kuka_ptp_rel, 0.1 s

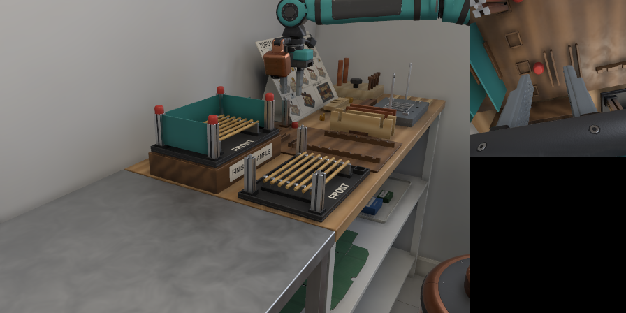R joints -24 8 86 0 86 -78, 682 278 149, -1 0 -100, -98 -20 1, 36. Base. Camera -117 1295 439, 67 -65 -36, -70 -71 -1

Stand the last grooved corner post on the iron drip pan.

PTP_REL {A1 1.50, A2 0.87, A3 -1.10, A4 0.00, A5 0.23, A6 -1.49}
